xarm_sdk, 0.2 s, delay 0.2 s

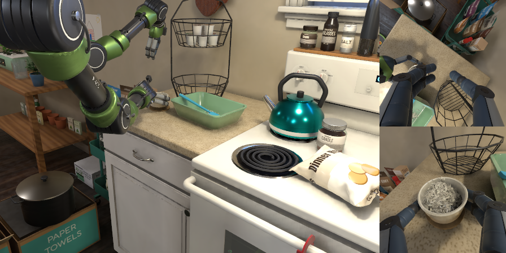R 758 239 957, 87 23 -43, 26 -97 0, 72, tips 0 -44 145, 12 46 147, -12 44 146. L 804 315 1145, 4 32 -95, 87 46 19, 26, tips 0 22 145, 12 -21 147, -12 -21 147. Camera -168 -792 1406, 68 62 -39, 67 -74 1
right.set_servo_cartesian([757.9, 238.7, 956.5, 179.9, -64.8, 15.2])
right.set_gripper_position(487)
right.move_thumb(0.0, -44.0, 144.9)
right.move_index(11.5, 46.4, 146.6)
right.move_middle(-11.5, 44.4, 146.5)
left.set_servo_cartesian([803.9, 315.1, 1144.5, 168.7, -15.0, 120.9])
left.set_gripper_position(174)
left.move_thumb(0.0, 21.9, 145.5)
left.move_index(11.5, -20.7, 147.0)
left.move_middle(-11.5, -21.2, 146.8)

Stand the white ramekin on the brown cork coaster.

right.set_servo_cartesian([757.9, 238.6, 946.6, 179.8, -64.8, 15.3])
right.set_gripper_position(388)
right.move_thumb(0.0, -13.9, 138.2)
right.move_index(11.5, 19.4, 142.6)
right.move_middle(-11.5, 18.6, 142.6)
left.set_servo_cartesian([803.7, 315.1, 1144.6, 168.7, -15.0, 120.9])
left.move_thumb(0.0, 22.0, 145.4)
left.move_index(11.5, -20.6, 147.0)
left.move_middle(-11.5, -21.4, 146.7)
